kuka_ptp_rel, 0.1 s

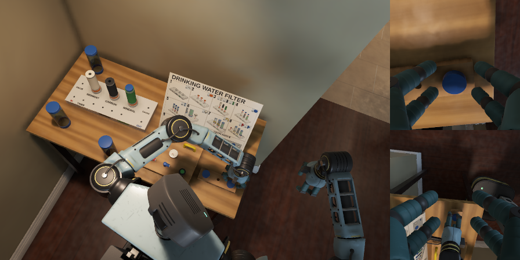R joints 118 63 -102 100 -76 100 20, 464 -313 311, 1 0 -100, -96 -29 0, 38, tips 19 -27 131, 19 28 131, -19 27 131, -19 -27 131. L joints 91 -10 -117 72 -80 64 -9, 418 -102 51, 0 0 -100, 4 -100 0, 43, tips 18 30 130, 19 -29 131, -19 -29 131, -19 29 130. Torso joints 682. Base. Camera -20 -61 1322, 39 17 -91, 54 -84 8

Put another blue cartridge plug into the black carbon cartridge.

R: GRIP(38.2)
L: PTP_REL {A1 -0.48, A2 -0.21, A3 -0.27, A4 -0.46, A5 -0.19, A6 -0.27, A7 -0.10}
L: GRIP(44.0)
